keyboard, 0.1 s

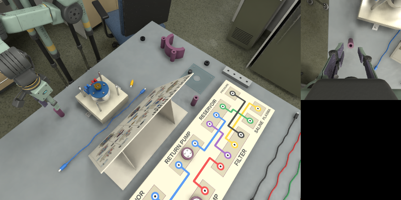R -370 671 339, 1 100 0, 88 -1 -47, 41. Base. Camera 783, 2 88 47, 100 -3 0

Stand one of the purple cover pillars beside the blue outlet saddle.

-
